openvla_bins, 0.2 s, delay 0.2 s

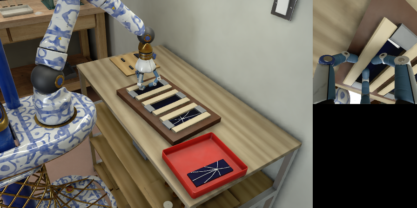R -52 -83 1329, -4 81 59, 60 49 -63, 32, tips 0 -26 133, 18 14 132, -19 13 133. Base. Camera 1592, 3 -80 -59

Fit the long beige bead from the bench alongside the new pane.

128 128 128 128 128 128 63 128 125 129 129 130 129 127 130 129 128 128 128
